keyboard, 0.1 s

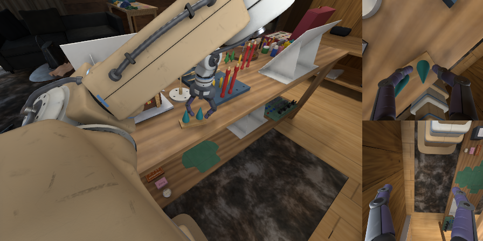R 369 232 -41, 0 100 0, -57 0 82, 126, tips 0 -74 146, 0 74 147. L 75 400 433, 0 100 0, 97 0 -26, 41, tips 0 29 146, 0 -29 146. Base. Head 55 45. Camera 443, 0 71 70, 100 0 0

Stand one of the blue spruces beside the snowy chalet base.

L> d1
